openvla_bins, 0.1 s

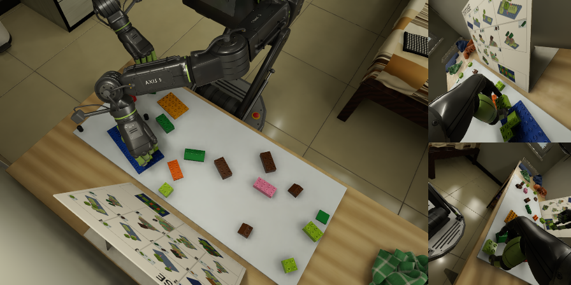R -239 -282 1059, -4 46 89, 79 55 -26, 32, tips 15 14 124, 15 79 126, 7 43 74, -10 40 66, -22 39 59. L -210 41 853, -2 45 89, -53 -76 38, 16, tips 15 -25 124, 15 -66 125, 7 -45 63, -10 -43 56, -22 -42 51. Base. Camera 877, 3 -46 -89

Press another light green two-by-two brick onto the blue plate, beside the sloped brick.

128 128 128 128 128 128 86 128 128 128 128 128 128 128 128 128 128 128 128 128 128 128 118 128 138 128 124 121 2 128 128 128 128 128 128 128 128 128 128 128 128 128 128 128 128 128 128
